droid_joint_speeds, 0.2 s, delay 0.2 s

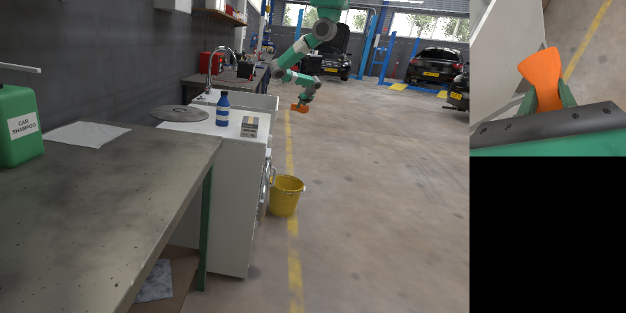R joints 1 49 123 111 -13 -86 78, 156 -364 847, 41 -23 -89, -49 -87 0, 37. Torso joints 301. Base. Camera -410 1807 1298, 41 -83 -38, -88 -47 9

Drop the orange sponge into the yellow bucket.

[-0.06, -0.26, 0.29, -0.60, 0.29, 0.41, -0.35, 0.67, 0.000, 0.000, 0.000, 0.00]
